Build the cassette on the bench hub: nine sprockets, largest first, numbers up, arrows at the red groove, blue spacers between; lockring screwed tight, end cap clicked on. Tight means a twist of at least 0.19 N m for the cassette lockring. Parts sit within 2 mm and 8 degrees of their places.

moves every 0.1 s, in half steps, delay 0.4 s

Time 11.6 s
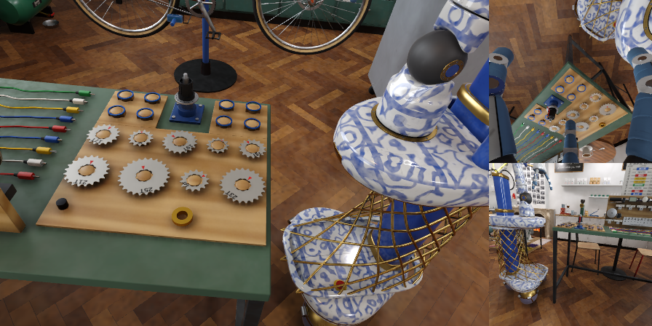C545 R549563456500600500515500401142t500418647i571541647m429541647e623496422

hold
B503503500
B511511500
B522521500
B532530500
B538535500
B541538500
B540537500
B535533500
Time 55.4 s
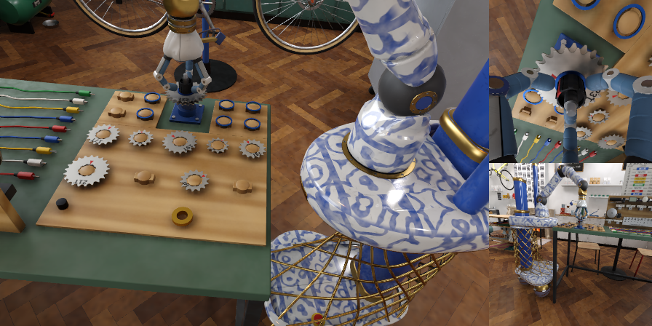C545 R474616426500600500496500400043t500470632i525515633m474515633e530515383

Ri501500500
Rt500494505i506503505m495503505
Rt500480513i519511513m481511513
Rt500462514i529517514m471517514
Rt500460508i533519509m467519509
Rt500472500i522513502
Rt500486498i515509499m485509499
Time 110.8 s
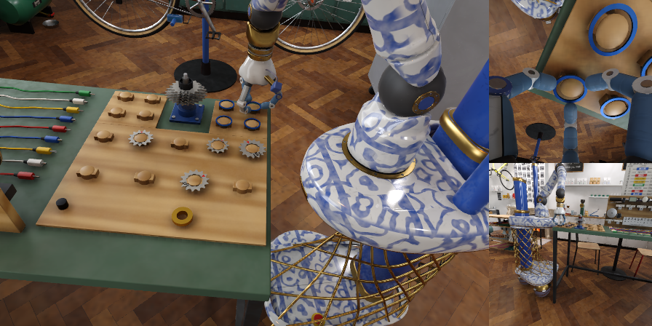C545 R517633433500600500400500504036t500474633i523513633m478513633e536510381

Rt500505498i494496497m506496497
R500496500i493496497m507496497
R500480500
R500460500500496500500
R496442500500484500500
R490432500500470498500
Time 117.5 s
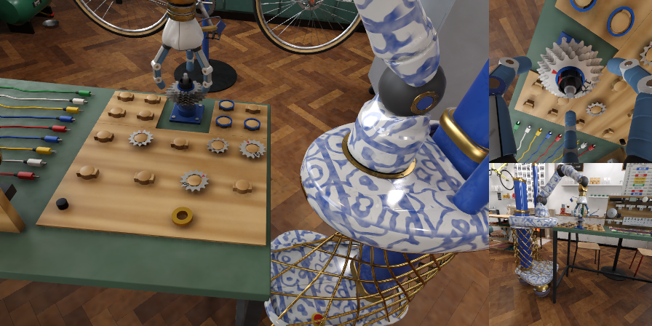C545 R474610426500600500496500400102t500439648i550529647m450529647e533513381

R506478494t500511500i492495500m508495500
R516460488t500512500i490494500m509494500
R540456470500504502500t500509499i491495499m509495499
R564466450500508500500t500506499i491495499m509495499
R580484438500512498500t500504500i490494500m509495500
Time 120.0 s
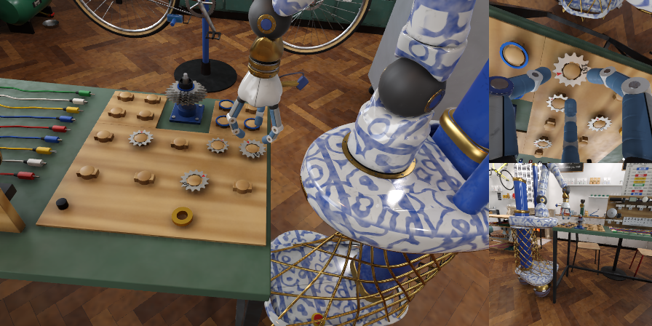C545 R516620392500600500481500402049t500465646i527516646m473515646e569496380

R498522500500476500500e476508484
R500528500e470510482
R500524500e476508488
R500514500e484504494
hold
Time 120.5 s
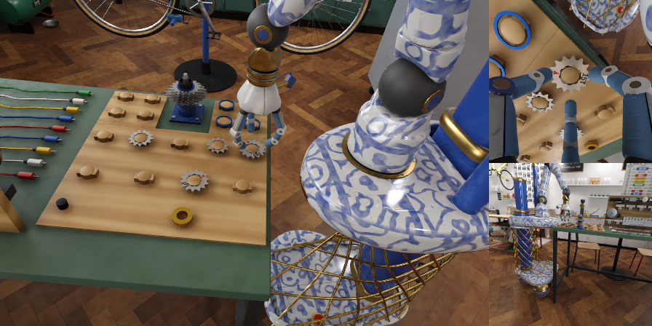C545 R516624391500600500524500403052t500466646i530517646m471517647e564497378

hold
hold
Rt500504500i496498500m504497500
hold
R500502500t500504500i496498500m504497500
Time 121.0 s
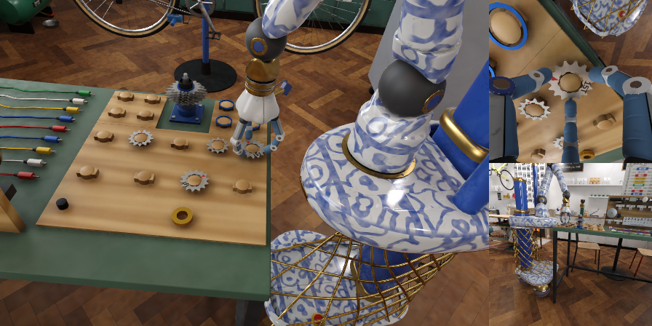C545 R516629391500600500527500404052t500466646i530517646m471517647e559499375

Rt500504501i500501500m501500500
Rt500501500i498499499m503499499
Rt500504499i493496498m507496498
Rt500507497i489493496m511493496
Rt500508497i487493496m513492496
R500494500
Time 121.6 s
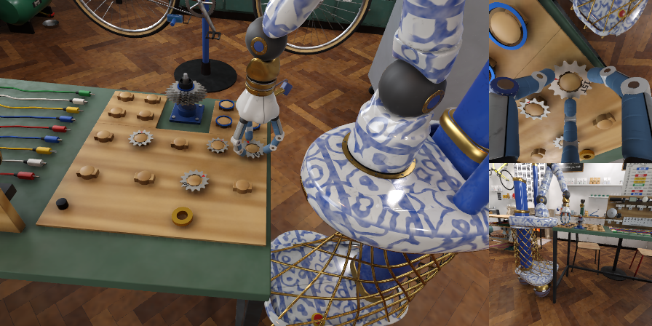C545 R516629391500600500527500404048t500469647i529516647m472516647e559499375

R502478500
R498452502m513493495
R494428506500504500500
R480418516500512500500
R462420530500522500500
R444432544500526500500
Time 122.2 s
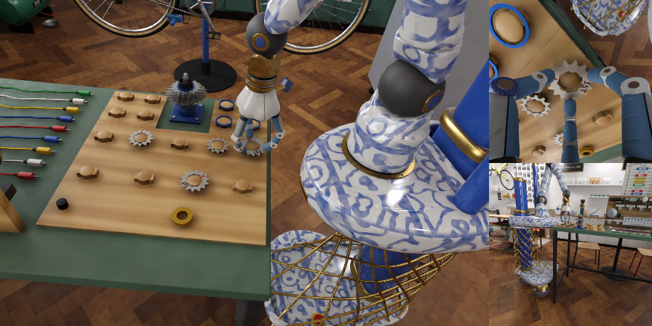C545 R516626391500600500527500404047t500469646i528516647m472515647e562498376

R430450554500530498500
R424466562500532498500
R420478564502532500500
R420484566502532502500
R420490566500530502500
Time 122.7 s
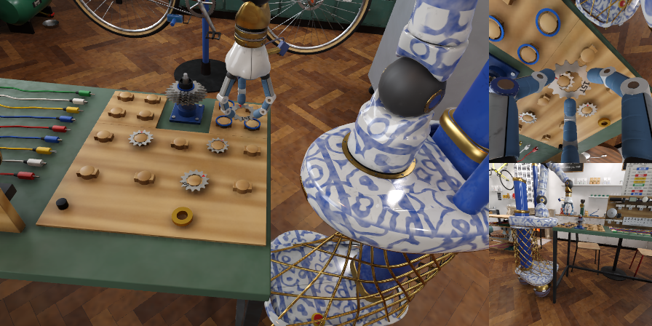C545 R507606399500600500511500401047t500469646i528516647m472515647e572496382

R422496564500524502500
R424500560500518502500
R436500550500512502500e430540508
R454500538
R472500522
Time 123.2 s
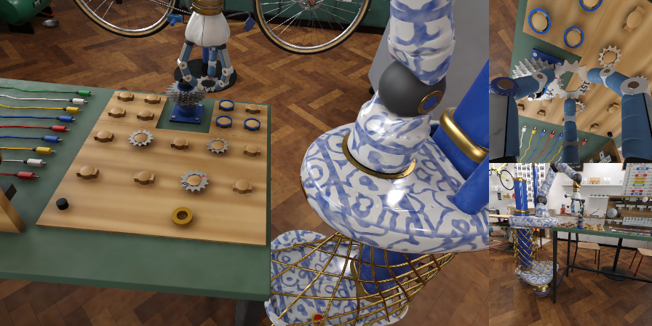C545 R486601416500600500483500401047t500469646i528516647m472515647e551502377

R490500510
R498500502
hold
hold
R500502500502498498500
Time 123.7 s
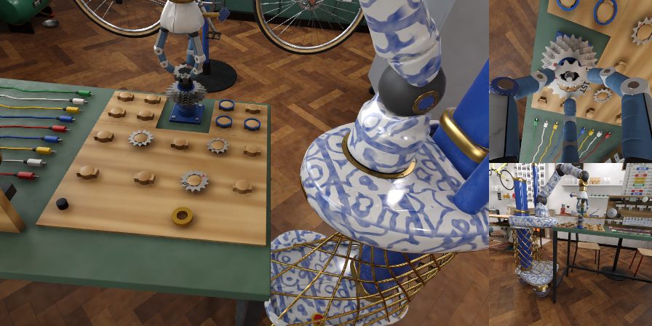C545 R474601426500600500476500403047t500469646i528516647m472515647e535511379

R498506498502496496500
R498510498500492494500
R498512498500492494500
R496512500502494494500
R496510498502498492500
R496510498502500490500
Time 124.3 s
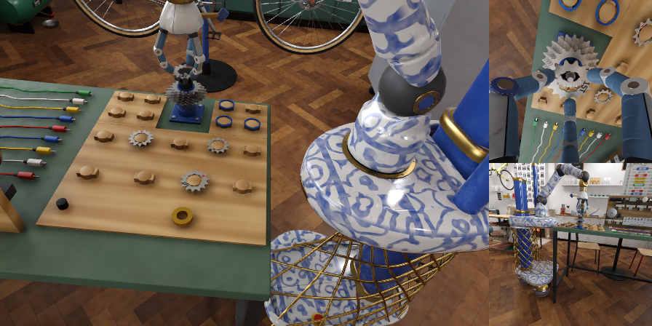C545 R474602426501600501477501403047t500469646i528516647m472515647e534512379

R496512500504500490500
R496512500504500490500
R498510498
R500510500500500496500
R504506500
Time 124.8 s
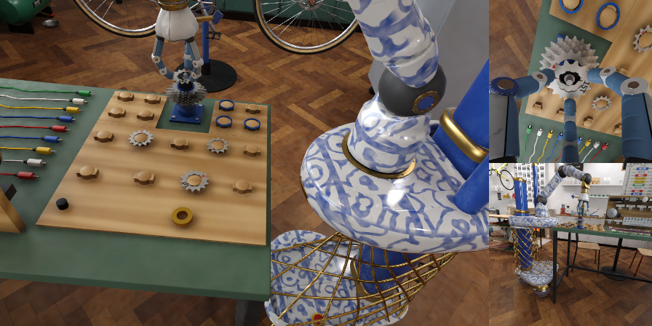C545 R473605426508600502482503402047t500469646i528516647m472515647e530515379

R506502502
R508500502498500510500
R508502502496500518500
R506504500494500520500
R502504500496500516500
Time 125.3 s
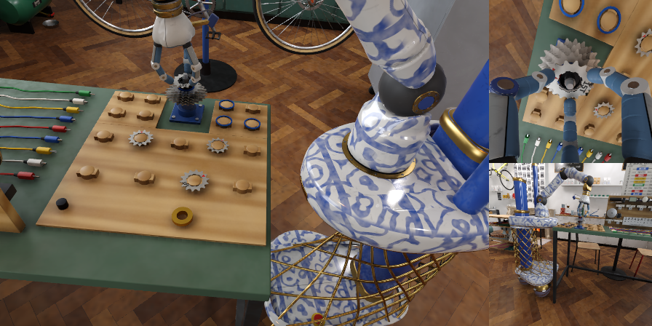C545 R473608426514599503482506402047t500469646i528516647m472515647e526518379

R500506500
R500510500
R498512500
R498510500
R500508500
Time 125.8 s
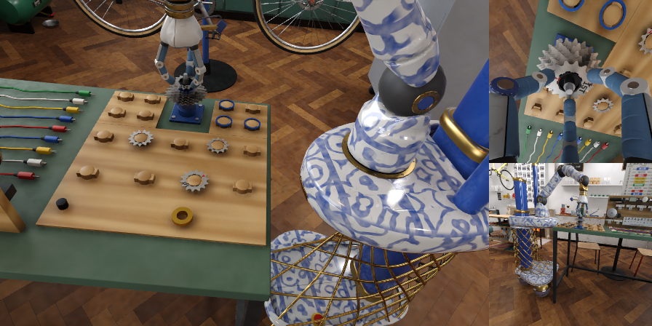C545 R474609426502600500481501402047t500469646i527517647m472515647e532513380

hold
hold
hold
Rt500502500i495497499m506497499
Rt500484505i511506504m489507504
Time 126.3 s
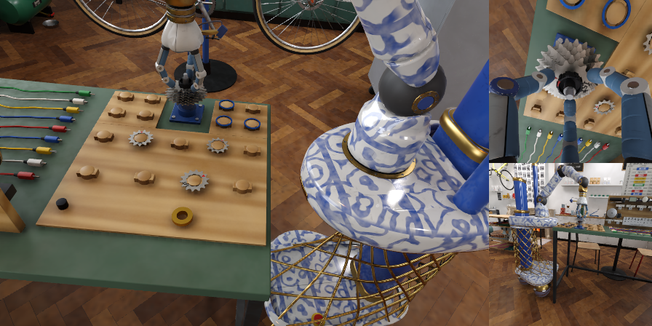C545 R474611426500600500481500402047t500469646i528516647m472515647e531514380

Rt500467505i526515504m474516504
Rt500459501i540523500m459524500
Rt500466495i532519496m468519496
Rt500480495i520511495m480512495
Ri508505497m492505497
hold
